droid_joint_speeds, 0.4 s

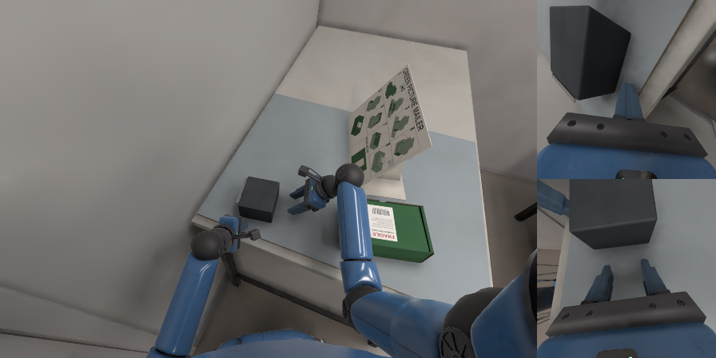R joints 9 10 97 38 -98 106, 527 -147 47, 18 59 -79, 96 -29 1, 50. L joints -22 -10 113 6 -61 95, 478 28 26, 58 -34 -74, -74 16 -65, 0. Torso joints 737. Base. Camera 100 -9 774, 59 -7 -80, -12 -99 0

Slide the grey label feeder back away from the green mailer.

[0.00, 0.01, -0.03, 0.00, 0.01, -0.01, 0.47, 0.00, 0.00, 0.00, 0.00, 0.00, 0.00, 1.00, 0.000, 0.000, 0.000, 0.000]
